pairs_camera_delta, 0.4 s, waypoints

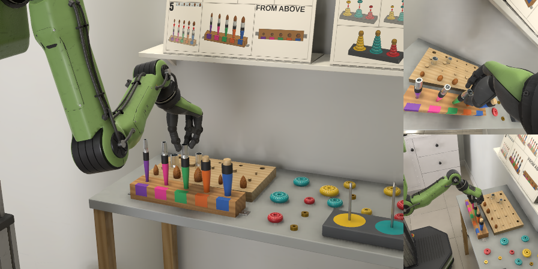R -44 23 1673, 3 95 32, 71 -24 66, 20, tips 15 28 125, 25 62 126, 6 63 126, -10 42 56. Base. Camera 707, -3 -95 -31

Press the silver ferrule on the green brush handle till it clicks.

position x=-1 y=-15 z=-6 rotation rx=-0.1 ry=+0.6 rz=+0.2 grip=-18 thumb thumb_x=+0 thumb_y=+12 thumb_z=-1 index index_x=-1 index_y=-10 index_z=-1 middle middle_x=+0 middle_y=-10 middle_z=-1 ring ring_x=+0 ring_y=-2 ring_z=+10 | base forward=+0 left=+0 turn_left=+0.0
